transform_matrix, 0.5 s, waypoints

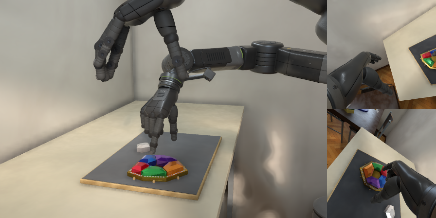R 593 -198 71, 0 0 -100, 37 93 0, 67, tips 15 -10 123, 15 101 125, 6 44 74, -10 40 66, -22 39 59. L 585 68 277, 0 0 -100, -100 0 0, 96, tips 15 12 123, 21 -106 124, 4 -106 125, -13 -107 122, -28 -104 102. Camera 493 525 321, 13 -97 -22, -99 -13 -1
right matrix: -0.927 0.374 0.002 0.593 0.374 0.927 0.001 -0.198 -0.001 0.002 -1.000 0.071; gripper: 0.067; thumb: 0.015 -0.010 0.123; index: 0.015 0.101 0.125; middle: 0.006 0.044 0.074; ring: -0.010 0.040 0.066; little: -0.022 0.039 0.059
left matrix: 0.001 -1.000 -0.004 0.585 -1.000 -0.001 0.001 0.068 -0.001 0.004 -1.000 0.277; gripper: 0.096; thumb: 0.015 0.012 0.123; index: 0.021 -0.106 0.124; middle: 0.004 -0.106 0.125; ring: -0.013 -0.107 0.122; little: -0.028 -0.104 0.102

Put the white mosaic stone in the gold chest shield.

right matrix: -0.564 0.826 0.004 0.635 0.826 0.564 -0.002 -0.255 -0.003 0.002 -1.000 0.058; gripper: 0.033; thumb: 0.016 0.016 0.107; index: 0.015 0.081 0.111; middle: 0.006 0.043 0.074; little: -0.021 0.039 0.058
left matrix: 0.001 -1.000 -0.003 0.585 -1.000 -0.001 0.000 0.068 0.000 0.003 -1.000 0.277
